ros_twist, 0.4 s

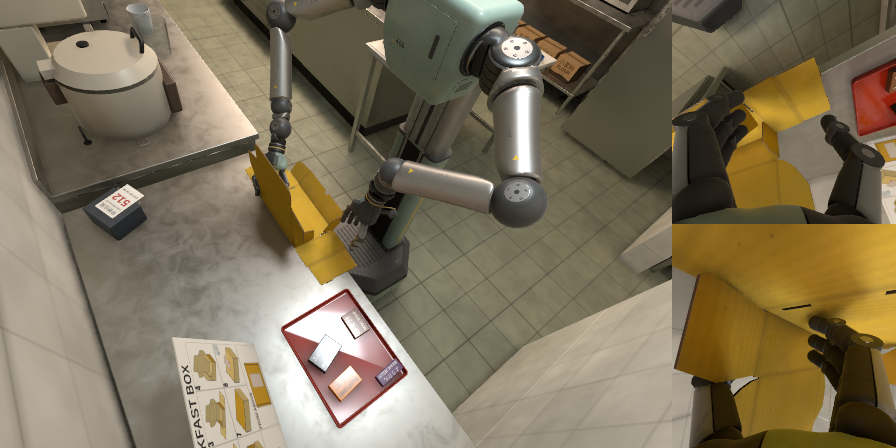R 528 -96 841, 52 60 -60, -82 54 -17, 56, tips 0 -38 145, 23 36 146, 0 36 146, -23 36 146. L 397 213 912, 28 -4 -96, 53 84 12, 89, tips 0 54 145, 23 -52 147, 0 -53 147, -23 -53 147. Base. Camera 868 598 1780, -42 -41 -81, -82 55 15

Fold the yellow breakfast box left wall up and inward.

right_twist: {linear: {x: 0.000, y: 0.000, z: -0.001}, angular: {x: 0.00, y: 0.00, z: 0.00}}
right_gripper: {position: 0.054}
right_thumb: {thumb_x: 0.000, thumb_y: 0.000, thumb_z: 0.000}
right_index: {index_x: 0.000, index_y: 0.000, index_z: 0.000}
right_middle: {middle_x: 0.000, middle_y: 0.000, middle_z: 0.000}
right_ring: {ring_x: 0.000, ring_y: 0.000, ring_z: 0.000}
left_twist: {linear: {x: -0.101, y: 0.064, z: -0.068}, angular: {x: -0.26, y: -0.30, z: 0.76}}
left_gripper: {position: 0.090}
left_thumb: {thumb_x: 0.000, thumb_y: 0.000, thumb_z: 0.000}
left_index: {index_x: 0.000, index_y: 0.000, index_z: 0.000}
left_middle: {middle_x: 0.000, middle_y: 0.000, middle_z: 0.000}
left_ring: {ring_x: 0.000, ring_y: 0.000, ring_z: 0.000}
cmd_vel: {linear: {x: 0.000, y: 0.000}, angular: {z: 0.000}}
